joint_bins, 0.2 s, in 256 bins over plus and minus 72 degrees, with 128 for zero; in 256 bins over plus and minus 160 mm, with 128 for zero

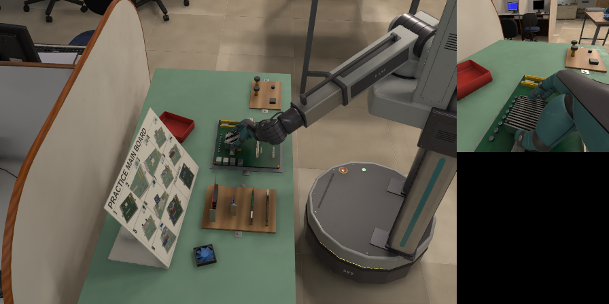R joints -57 73 136 -54 -76 155, 540 446 45, 60 24 -77, 37 -93 0, 54, tips 16 12 123, 24 81 123, 6 81 123, -8 29 65, -17 31 56. Torso joints 688. Base. Camera 9 1578 1228, 31 -63 -71, -90 -44 0

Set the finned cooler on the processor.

128 128 128 128 128 128 148 126 102 135 129 143 129 128 143 131 128 128 130 128 128 128 128 128 128 128
